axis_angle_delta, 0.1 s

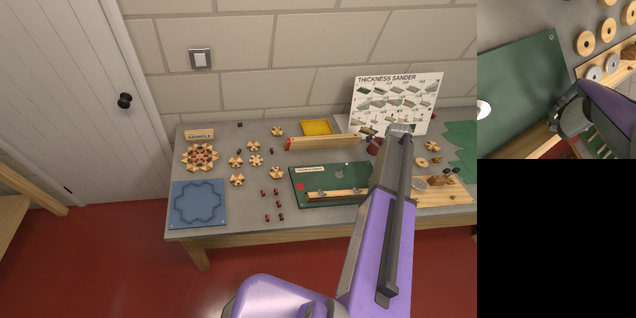R 645 -168 45, -73 31 -61, 30 -66 -69, 3, tips 15 32 122, 16 63 122, 6 36 87, -8 31 78, -18 32 70. Base. Camera 27 195 831, 57 20 -80, 33 -94 0

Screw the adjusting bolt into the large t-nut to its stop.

position: -0.1 0.2 0.1; rotation: -0.90 -0.43 -0.01 19.6; gripper: 0.0; thumb: 0.1 0.3 -0.2; index: 0.0 -0.2 0.0; middle: 0.0 0.0 0.0; ring: 0.0 0.0 0.0; little: 0.0 0.0 0.0
base: 0.0 0.0 0.0
